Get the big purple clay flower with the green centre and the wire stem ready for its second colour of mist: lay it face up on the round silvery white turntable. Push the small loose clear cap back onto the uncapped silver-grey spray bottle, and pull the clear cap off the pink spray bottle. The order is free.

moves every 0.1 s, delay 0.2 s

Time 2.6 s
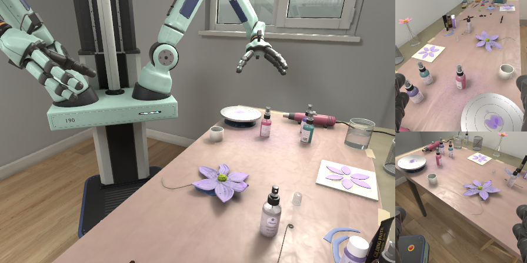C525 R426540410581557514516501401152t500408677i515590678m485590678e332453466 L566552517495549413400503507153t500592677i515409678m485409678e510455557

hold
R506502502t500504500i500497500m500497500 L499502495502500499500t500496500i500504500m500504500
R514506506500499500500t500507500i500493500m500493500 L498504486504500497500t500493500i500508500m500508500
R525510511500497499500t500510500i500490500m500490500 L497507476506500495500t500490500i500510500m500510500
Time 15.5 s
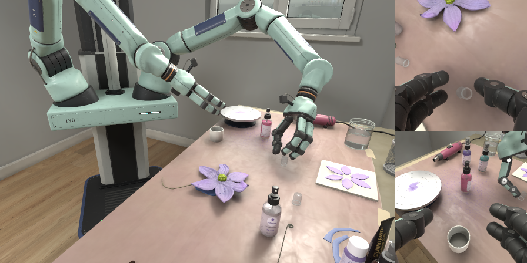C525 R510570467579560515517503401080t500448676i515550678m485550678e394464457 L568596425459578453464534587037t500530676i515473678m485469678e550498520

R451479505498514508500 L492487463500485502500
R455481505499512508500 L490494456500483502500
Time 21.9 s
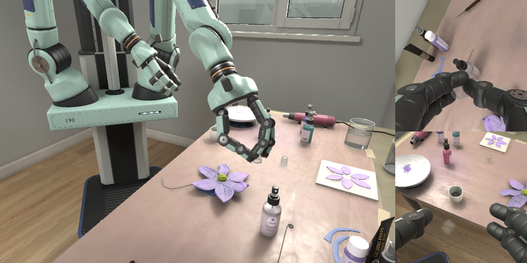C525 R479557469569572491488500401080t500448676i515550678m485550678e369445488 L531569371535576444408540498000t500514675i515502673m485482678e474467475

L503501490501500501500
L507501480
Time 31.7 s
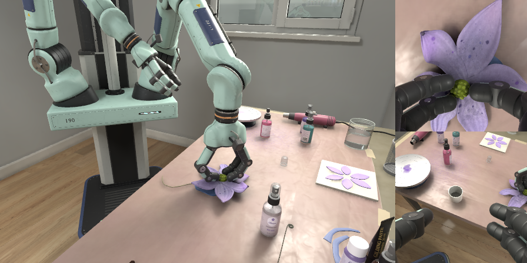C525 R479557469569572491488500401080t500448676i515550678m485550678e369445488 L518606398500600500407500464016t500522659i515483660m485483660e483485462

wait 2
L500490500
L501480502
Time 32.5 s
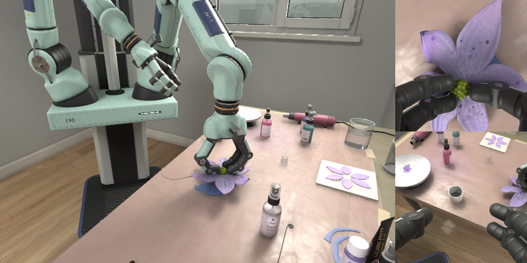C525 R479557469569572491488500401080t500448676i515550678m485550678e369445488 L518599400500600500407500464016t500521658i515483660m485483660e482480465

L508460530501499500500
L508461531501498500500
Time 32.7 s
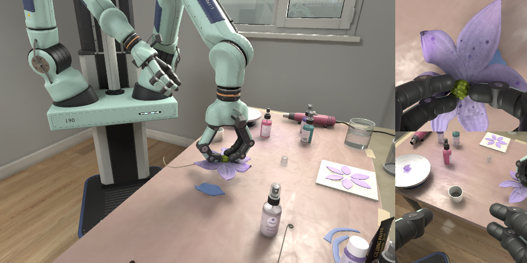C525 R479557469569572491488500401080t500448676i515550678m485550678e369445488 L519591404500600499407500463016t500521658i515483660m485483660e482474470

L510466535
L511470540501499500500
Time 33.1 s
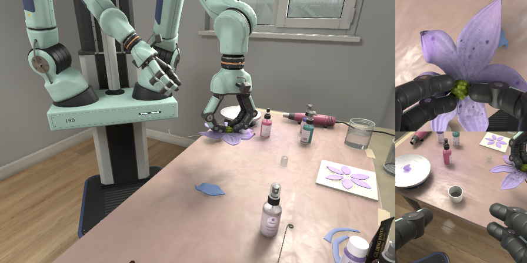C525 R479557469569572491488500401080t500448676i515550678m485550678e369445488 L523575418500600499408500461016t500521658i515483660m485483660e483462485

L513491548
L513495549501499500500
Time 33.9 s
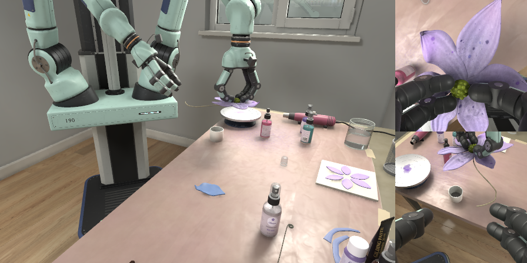C525 R479557469569572491488500401080t500448676i515550678m485550678e369445488 L533567458500600499409500458016t500521658i515483660m485483660e492449520

L513501547501499500500
L512503545
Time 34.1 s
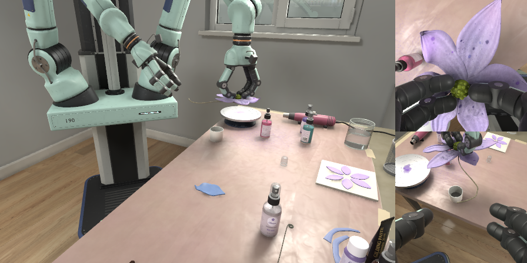C525 R479557469569572491488500401080t500448676i515550678m485550678e369445488 L536567469500600499410500457016t500521658i515483660m485483660e496448531

L512507546501498500500
L513512546
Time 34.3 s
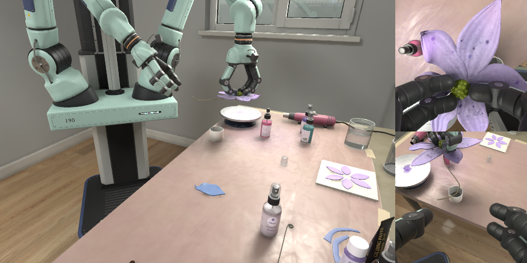C525 R479557469569572491488500401080t500448676i515550678m485550678e369445488 L539568479500600499410499456016t500521659i515483660m485484661e501450544

L512518545501498500500
L512523542
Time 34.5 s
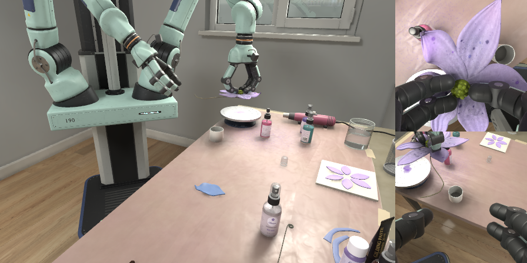C525 R479557469569572491488500401080t500448676i515550678m485550678e369445488 L542570491500600499411499455016t500521659i515483660m485484661e507455561

L510524538501499499500
L509522533501499499500
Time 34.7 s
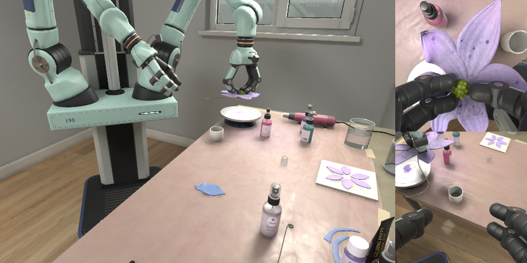C525 R479557469569572491488500401080t500448676i515550678m485550678e369445488 L544574501499600499411499454016t500521659i515483660m485484661e507456566

L507518526
L505514519
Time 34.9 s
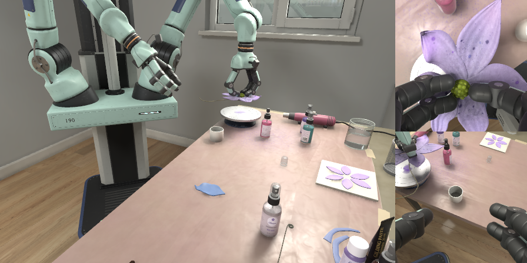C525 R479557469569572491488500401080t500448676i515550678m485550678e369445488 L546579508500600499412500453016t500521659i515483660m485484661e507457569

L502508510
hold
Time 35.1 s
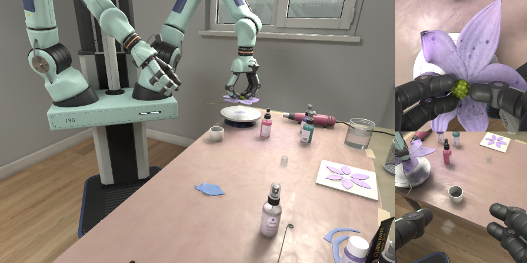C525 R479557469569572491488500401080t500448676i515550678m485550678e369445488 L548582513500600499412500453016t500521659i515483660m485484661e507457569

hold
hold
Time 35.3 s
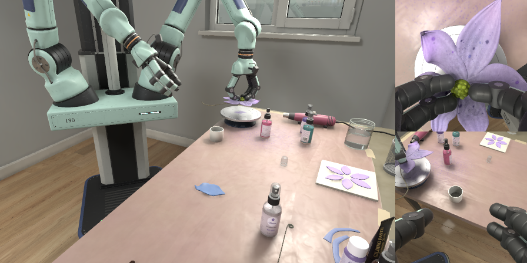C525 R479557469569572491488500401080t500448676i515550678m485550678e369445488 L548585515500600500412500453016t500521659i515483660m485484661e507457569

hold
L501506500500499500500
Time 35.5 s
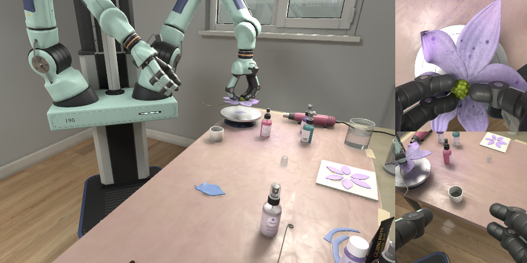C525 R479557469569572491488500401080t500448676i515550678m485550678e369445488 L548585515500600500412500453016t500521659i515483660m485484661e507457569

L501513501
L500516500
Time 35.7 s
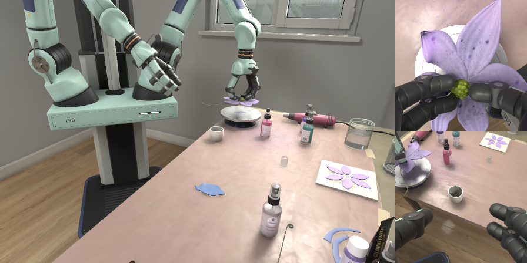C525 R479557469569572491488500401080t500448676i515550678m485550678e369445488 L548585515500600500412500453016t500521659i515483660m485484661e507457569

L500514501
L500513501
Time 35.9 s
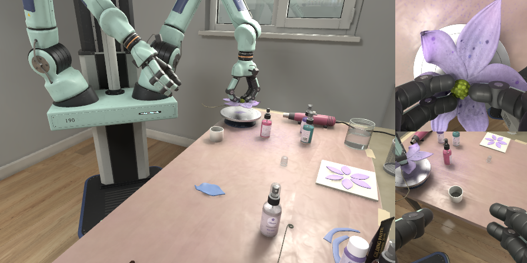C525 R479557469569572491488500401080t500448676i515550678m485550678e369445488 L548587515500600500412500452016t500521659i515483660m485484661e508456565

L500513501e510505496
L500510500e508504497
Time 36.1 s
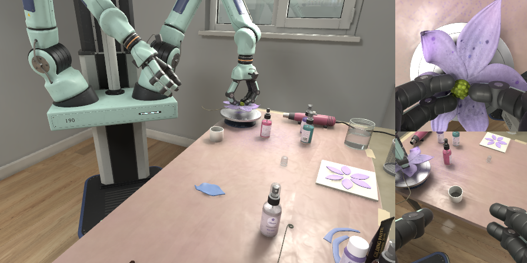C525 R479557469569572491488500401080t500448676i515550678m485550678e369445488 L548590515500600500412500452016t500521659i515483660m485484661e509456561

hold
hold
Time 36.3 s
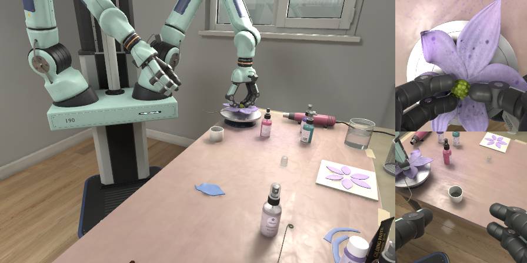C525 R479557469569572491488500401080t500448676i515550678m485550678e369445488 L548593516500600500412500452016t500521659i515483660m485484661e511457561

hold
L500499500t500495498m500506496
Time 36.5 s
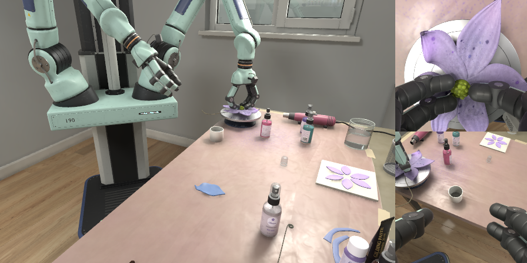C525 R479557469569572491488500401080t500448676i515550678m485550678e369445488 L548594516500600500412500452016t500521659i515483660m485484661e512457560

Lt500498500i500502499m500502499
Lt500501500i500499500m500499500
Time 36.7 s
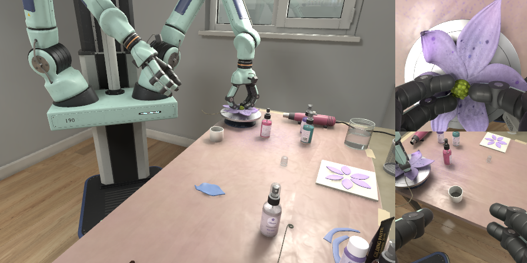C525 R479557469569572491488500401080t500448676i515550678m485550678e369445488 L548594516500600500412500452016t500521659i515483660m485484661e512457560

hold
L500499500t500501500i500499500m500499500
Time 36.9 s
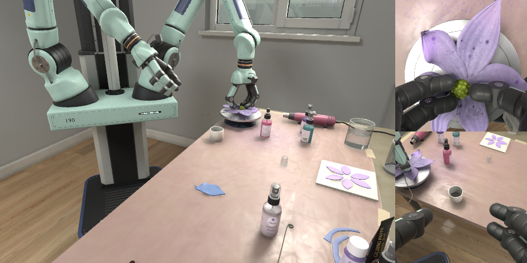C525 R479557469569572491488500401080t500448676i515550678m485550678e369445488 L548594516500600500412500452016t500521659i515483661m485484661e512457560

L500498500t500502500i500498500m500498500
L500495500t500503500i500496500m500495500
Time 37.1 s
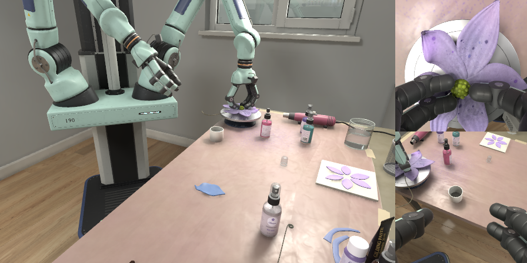C525 R479557469569572491488500401080t500448676i515550678m485550678e369445488 L548594516500600500412500452017t500522659i515482661m485483661e511457560

L500492500t500506500i500493500m500492500e487491486
L499491500t500508500i500490500m500490500e487491487
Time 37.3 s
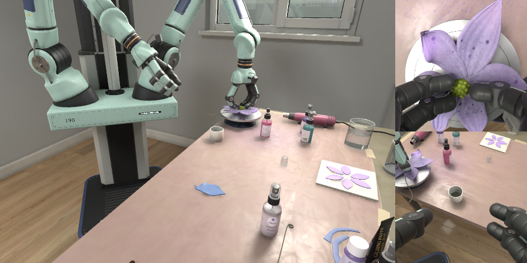C525 R479557469569572491488500401080t500448676i515550678m485550678e369445488 L548594516500600500412500452018t500522659i515482661m485483661e511457560

L499491499t500510501i500489500m500489500e494497502
L500490500t500511504i500489501m500489501e498501515
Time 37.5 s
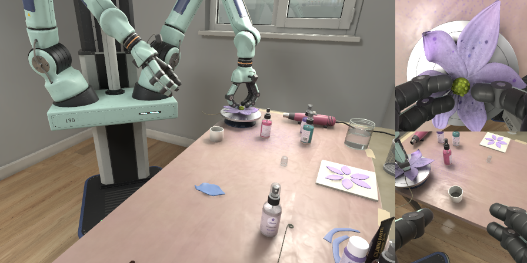C525 R479557469569572491488500401080t500448676i515550678m485550678e369445488 L548592516500600500412500452027t500526659i515477661m485477661e507454556

L501485501t500511509i500489507m500488507e497504525
L501480500500500499500t500511512i500492509m500492509e496505530
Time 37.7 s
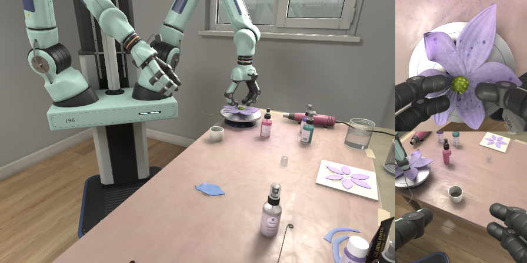C525 R479557469569572491488500401080t500448676i515550678m485550678e369445488 L548590515500600500412500452040t500533659i515470661m485471661e507454559

L503477499499500496500t500509513i500490514m500490514e494507536
L506474498497500492500t500509509e490509541
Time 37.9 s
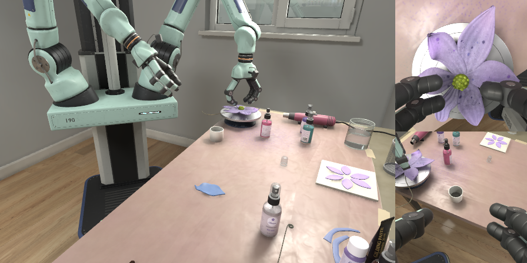C525 R479557469569572491488500401080t500448676i515550678m485550678e369445488 L549587516500600500412500452051t500538663i515465663m485465663e506455562

L507470498496500488500t500509505i500492506m500491506e484509542
L509465497496500485500t500510501i500488503m500488503e480508539
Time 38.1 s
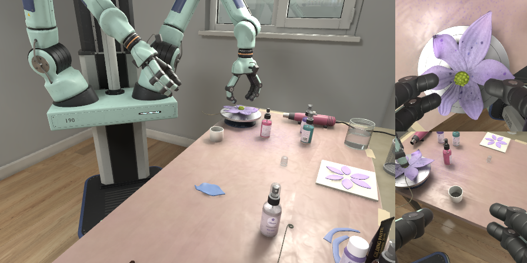C525 R479557469569572491488500401080t500448676i515550678m485550678e369445488 L550581515504600498412503452067t500546674i515457673m485457674e504457575

L511463497496500483500t500511500i500485502m500486502e478508534
L511465497496500484500t500512499i500485501m500486501
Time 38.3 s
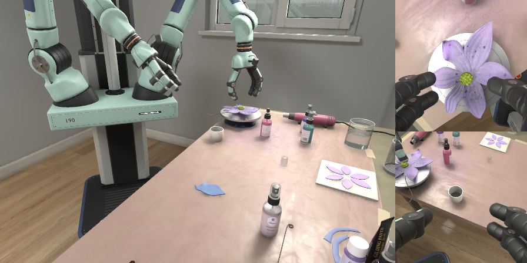C525 R479557469569572491488500401080t500448676i515550678m485550678e369445488 L551576515511599496413508452074t500551677i515454676m485454677e501458579

L509469497496500486500t500513500i500487500m500487500
L507476497497500489500t500512500i500488500m500488500
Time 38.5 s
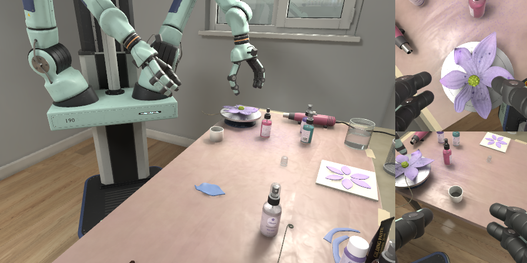C525 R479557469569572491488500401080t500448676i515550678m485550678e369445488 L554566514527596492415520452094t500559677i515443678m485443678e494460590

L505483497498500492500t500513500i500489500m500488500
L503491498t500511500i500489500m500489500
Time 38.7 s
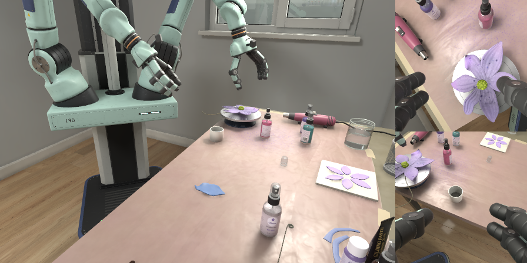C525 R479557469569572491488500401080t500448676i515550678m485550678e369445488 L556560514536593490417526451110t500567677i515435678m485435678e491461593

Lt500510500i500489500m500489500
Lt500511500i500489500m500489500
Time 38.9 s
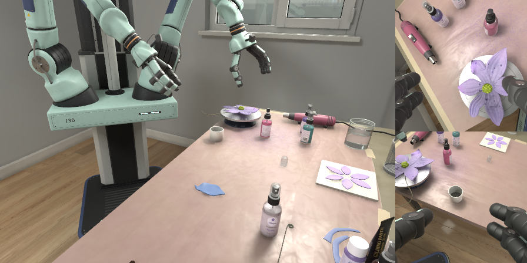C525 R479557469569572491488500401080t500448676i515550678m485550678e369445488 L557557513540591489418529450121t500573677i515430679m485430679e490461594

Lt500511500i500489500m500489500
Lt500505501i500491500m500491500
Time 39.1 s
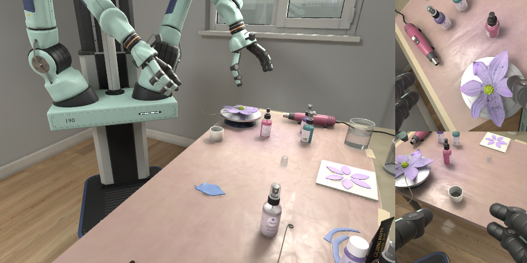C525 R479557469569572491488500401080t500448676i515550678m485550678e369445488 L558556513540591489419530450135t500580677i515423679m485423679e490461594

Lt500503500
Lt500502500i500498500m500498500
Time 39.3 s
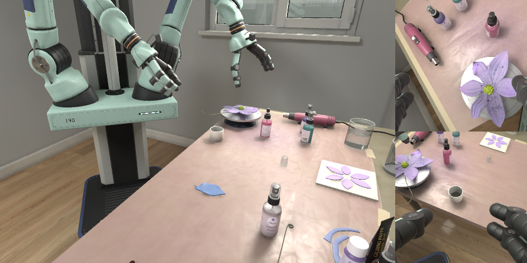C525 R479557469569572491488500401080t500448676i515550678m485550678e369445488 L558556513540591489418530450150t500588677i515415678m485415679e490461594

hold
hold
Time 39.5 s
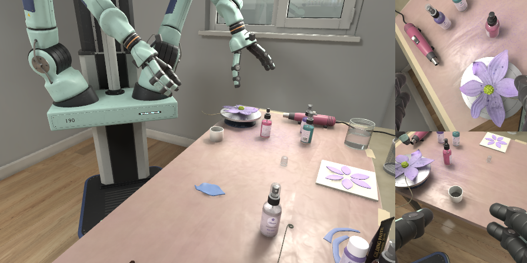C525 R479557469569572491488500401080t500448676i515550678m485550678e369445488 L558556513540591489418530450153t500590677i515410678m485410678e490461594

hold
hold
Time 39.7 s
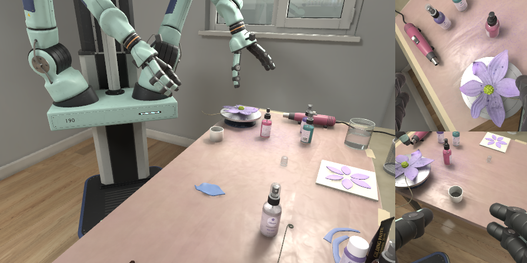C525 R479557469569572491488500401080t500448676i515550678m485550678e369445488 L558556513540591489418530450153t500592677i515410678m485410678e490461594

hold
hold
